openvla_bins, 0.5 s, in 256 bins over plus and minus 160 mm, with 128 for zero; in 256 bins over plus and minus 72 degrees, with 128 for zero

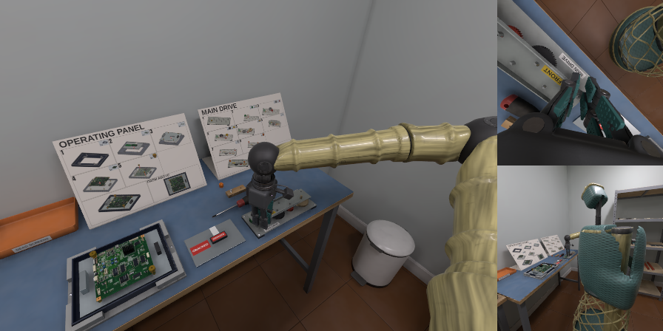R 42 171 709, 0 82 57, -50 50 -71, 13. Base. Head -20 35. Camera 606, 0 -81 -58

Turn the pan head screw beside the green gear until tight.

121 131 124 128 190 171 0 128 128 128 128 128
